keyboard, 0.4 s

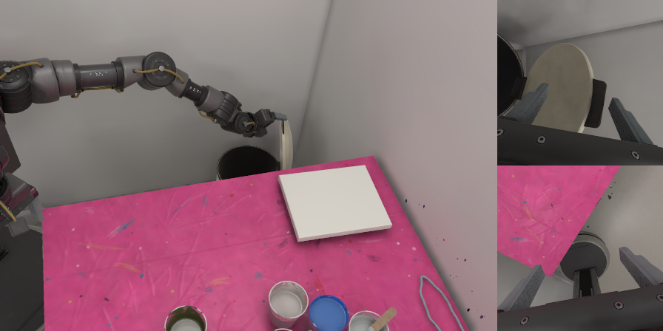R -355 811 474, 0 100 0, -50 0 -87, 110. L 192 1261 1235, 67 54 51, 63 -78 0, 89. Camera 1858, 6 77 64, 100 -8 0

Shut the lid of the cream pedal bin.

L> a23 f21 w9 j1 x21
